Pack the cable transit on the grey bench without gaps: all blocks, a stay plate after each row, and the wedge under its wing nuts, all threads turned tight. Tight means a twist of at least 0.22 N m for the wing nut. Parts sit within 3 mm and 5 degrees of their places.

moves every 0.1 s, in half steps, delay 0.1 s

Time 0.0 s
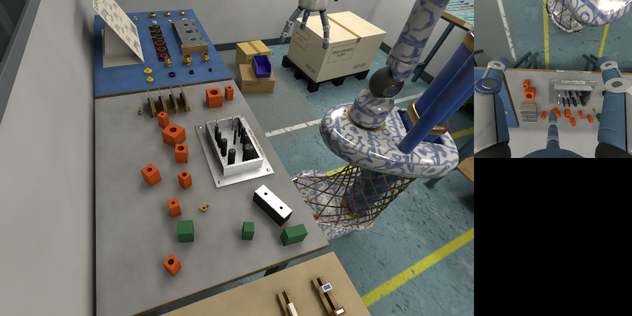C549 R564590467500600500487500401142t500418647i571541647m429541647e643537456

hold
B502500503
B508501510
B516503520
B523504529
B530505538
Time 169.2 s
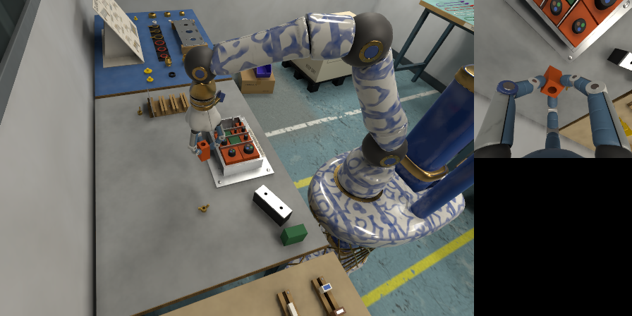C549 R488632379499600500553500415029t500478646i519510646m479511646e567551376

R522500605500516500500
R522498605502516501500
R519500604502516501500
R518504589500514500500
R515508572501512498500
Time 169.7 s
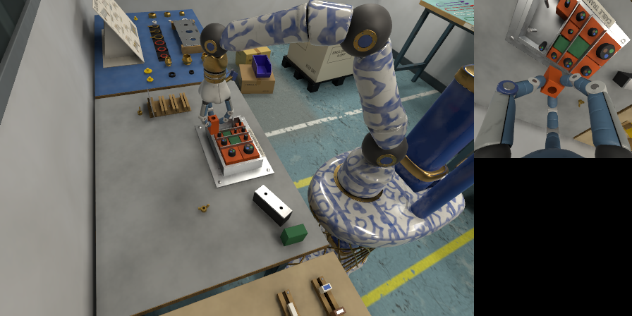C549 R492632405498600500541500409029t500478646i519510646m479511646e569550385

R508512543
R504514518
R503512504m508498497
R500508500
hold
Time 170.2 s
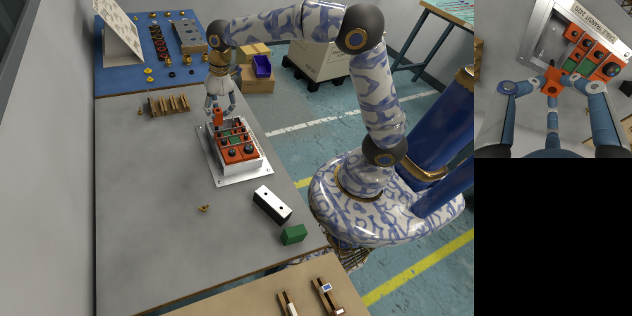C549 R495635418499600500535500406029t500478646i519510646m479511646e568551389

hold
hold
R496502503497504501500
R494504503496506500500
R495506504
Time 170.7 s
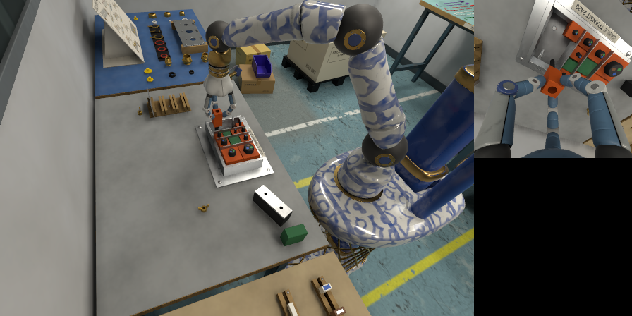C549 R494636418499600499533499406029t500478646i520510646m479511646e567552389

R499506502
R502508501
R500512500
R500514500
R500514500
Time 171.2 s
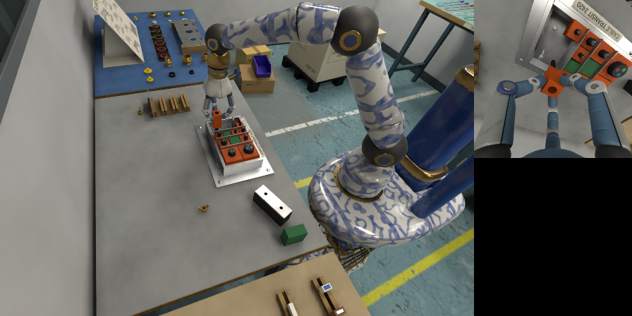C549 R494638418499600498532498405029t500478646i520510646m479511646e566553390

R500514500
R500514500
hold
hold
Ri491497497
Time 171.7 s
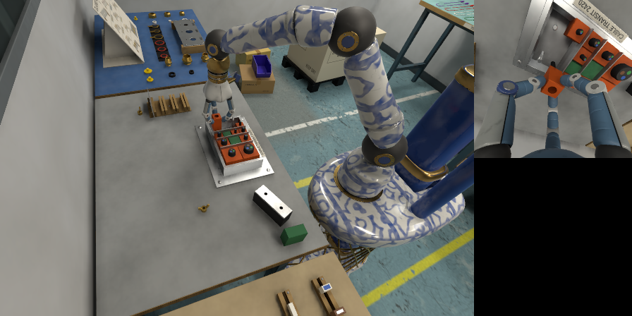C549 R494642418499600498532498405029t500478646i520510646m480511646e565553390

hold
R500500500
R502506501
R502514501500498500500
R503520499
R501524498500498500500
R500526500i491496496
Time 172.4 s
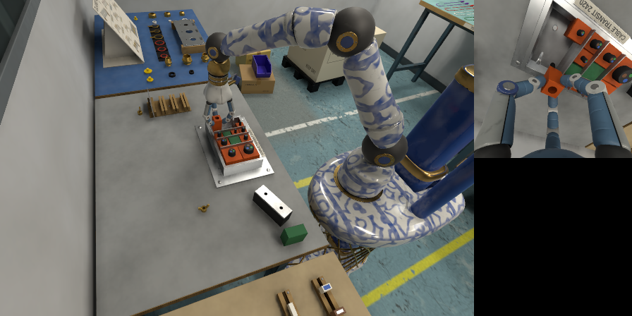C549 R494644418499600498533498406029t500478646i519511646m479511646e565554391

R500526500
R500518500
R502508501m508497498
R502502501
hold
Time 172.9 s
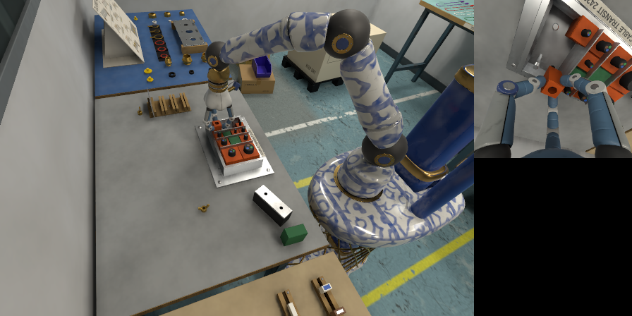C549 R494649418499600498534498406029t500479646i519510646m479511646e563555391

R500500500
hold
Rt500503499i493497498m506498498
Rt500501499i498499499m502499499
R500498500t500499500i501500500m499500500
Ri501501500m499501500
Rt500498500i501501500m499501500
R500496500t500497500i502501500m498502500
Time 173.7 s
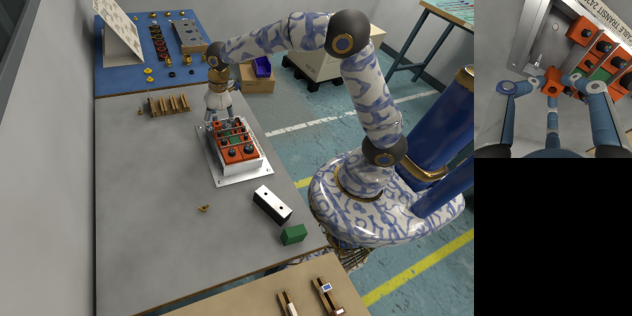C549 R494649418499600498534498406032t500477646i521511646m477512647e563555391

R500494500t500495501i505503500m496503500
R500486500t500495501
R500476500t500496501i504503500m498502500
R500470500t500497500
R500470500
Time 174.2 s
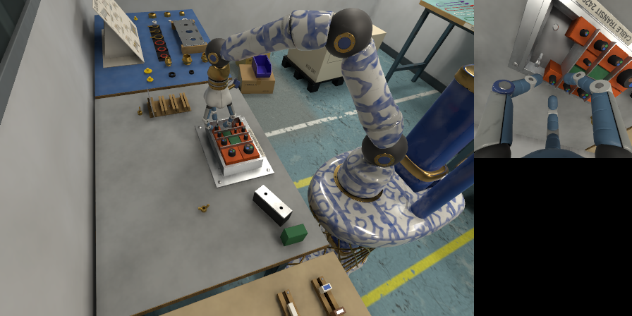C549 R494646418499600498534498406042t500472646i525514647m474515647e564554391

R500480500
hold
hold
hold
R512500482500492500500
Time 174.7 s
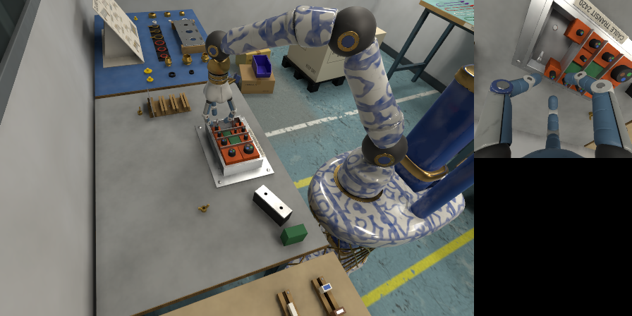C549 R494642418499600498534498406044t500470646i526515646m474515647e565553390

R525500459500482500500t500497500i502502500m497501500
R536498438500472500500t500496500i503502500m496502500
R544498424500466500500i503502500m497502500
R548498415500462500500
R552498412500460500500
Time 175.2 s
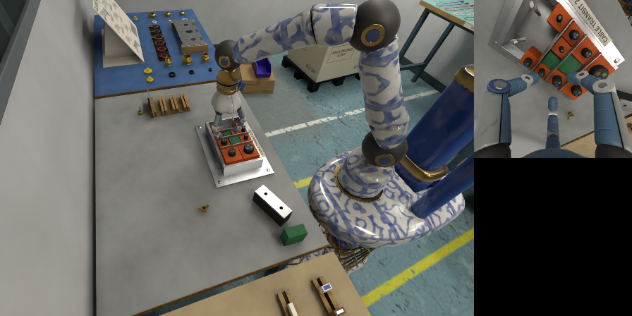C549 R503642404499600498553499416051t500466646i529517647m471517647e573548386

R552498412500460500500
R549498413500462500500
R548500415501462498500
R549500413501462498500
R549498413498462499500
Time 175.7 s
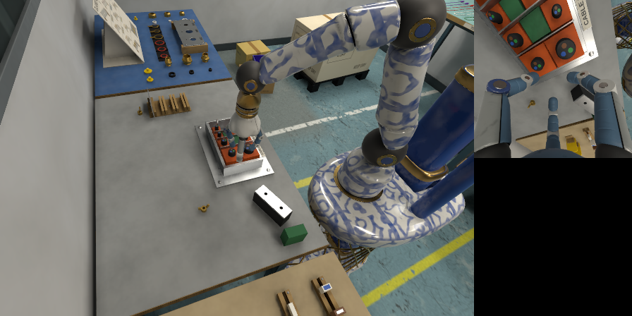C549 R517642381499600500580500440052t500466646i529517647m471517647e586541378

R551498414498460499500
R551498414498460499500
R549500413500462500500
R549500413500462500500
R551500414499462497500
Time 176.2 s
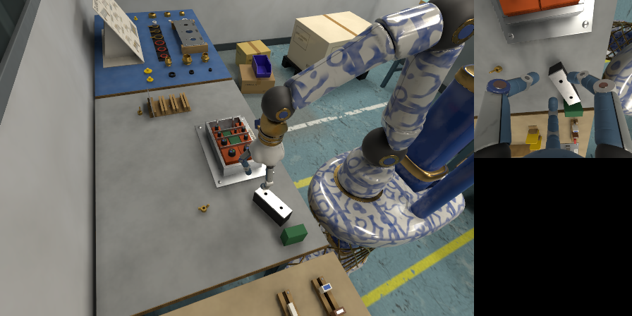C549 R529642360499600500595501470052t500466646i529517647m471517647e598538372

R551498414499462497500
R549498413498462499500
R549502413498460499500
R548506415498462499500
R544518424498464499500
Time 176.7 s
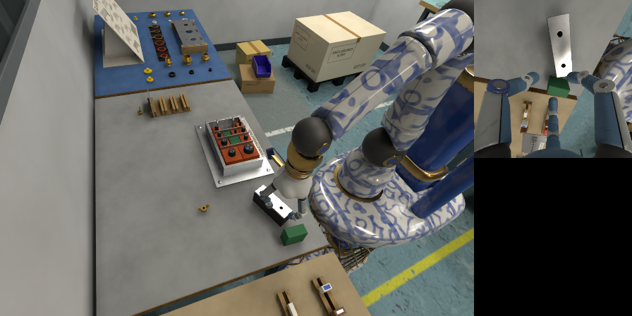C549 R544643335500600500600500509052t500466646i529517647m471517647e604537369

R536528438500470500500
R522530464500480500500
R508526486498492499500
R501518498
R499510502
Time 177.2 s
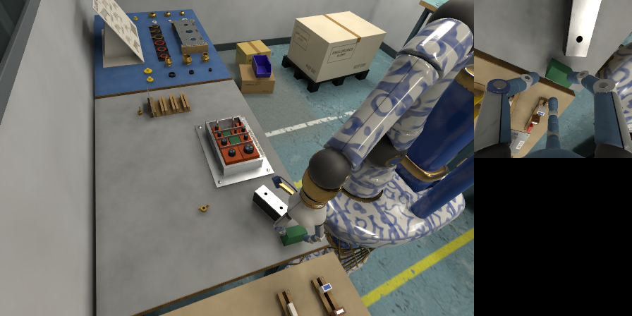C549 R550649324500600500596500528052t500466646i529517647m471517647e600538366

hold
hold
hold
R500512504500498500500
R501524507
